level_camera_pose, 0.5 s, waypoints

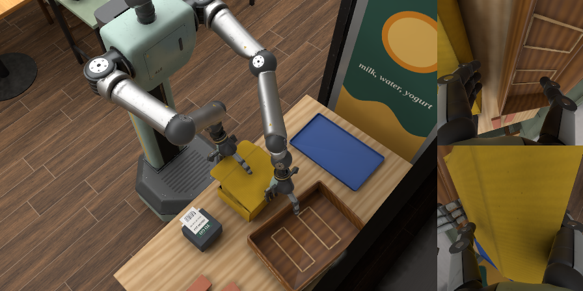R -1 1556 835, 41 82 -40, -59 57 56, 126, tips 0 -73 145, 23 74 146, 0 74 146, -23 75 146. L 172 1546 664, 8 94 -32, 69 -28 -67, 107, tips 0 64 145, 23 -58 147, 0 -60 148, -23 -61 147. Base. Camera 1646, -4 85 52, 100 5 0
R500889459541582460441557556126t500500500i500500500m500500500r500500500 L543886416508594468569472433107t500500500i500500500m500500500r500500500 B500500500

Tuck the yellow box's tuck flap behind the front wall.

R505879454542581459441558556121t500505502i500496501m500496501r500495501 L542887416508594468569472433112i500490498m500495498r500496499
